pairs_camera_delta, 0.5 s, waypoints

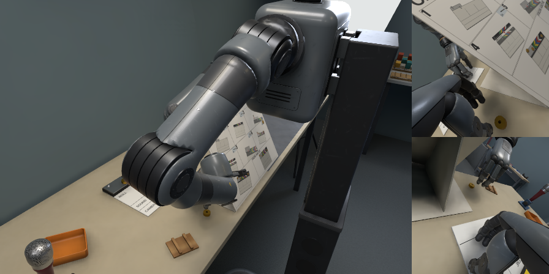R -117 134 1170, -4 87 49, 1 49 -87, 34, tips 17 22 124, 26 72 125, 6 72 124, -13 40 66. L -11 201 973, -5 88 48, 42 45 -78, 39, tips 17 -19 124, 26 -74 124, 6 -75 124, -13 -40 67. Base. Camera 711, 4 -87 -49

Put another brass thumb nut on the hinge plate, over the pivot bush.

R: position x=+1 y=+5 z=+4 rotation rx=-0.5 ry=+0.1 rz=-0.2 grip=+1 thumb thumb_x=+1 thumb_y=+0 thumb_z=+1 index index_x=+0 index_y=+0 index_z=+0 middle middle_x=+0 middle_y=+0 middle_z=+0 ring ring_x=+0 ring_y=+0 ring_z=+0 | L: position x=+13 y=+16 z=+2 rotation rx=+0.1 ry=-2.6 rz=-1.5 grip=+1 thumb thumb_x=+0 thumb_y=+0 thumb_z=+0 index index_x=+0 index_y=+0 index_z=+0 middle middle_x=+0 middle_y=+0 middle_z=+0 ring ring_x=+0 ring_y=+0 ring_z=+0 | base forward=+0 left=+0 turn_left=+0.0
